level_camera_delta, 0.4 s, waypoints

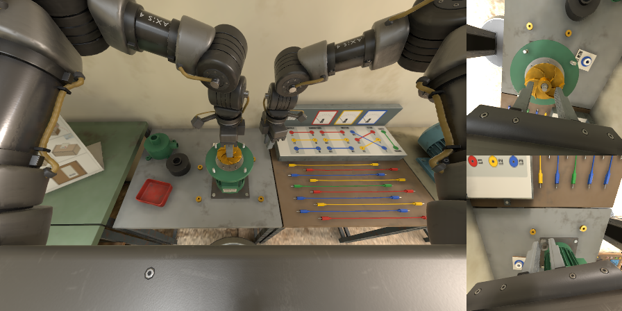R 137 473 389, 0 100 0, 24 0 -97, 18. L -13 413 321, 0 100 0, -1 0 100, 42. Base. Head 0 55. Camera 667, 0 82 57, 100 0 0

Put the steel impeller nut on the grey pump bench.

R498595499501520500482 L498516501500500499500 B500500499 E501500
